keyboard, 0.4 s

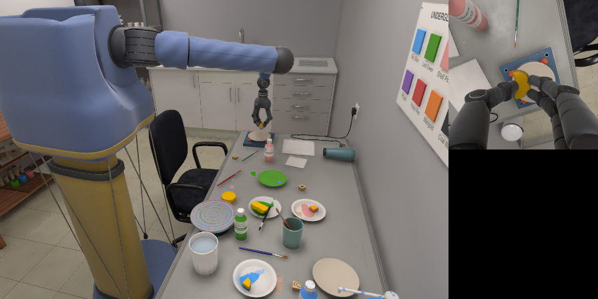R 213 728 1657, -1 100 -1, -78 0 63, 16, tips 0 -21 177, 15 18 178, -15 18 179. Base. Camera 1605, -2 48 88, 100 4 0

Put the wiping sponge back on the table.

> d85 r37 s4 x14
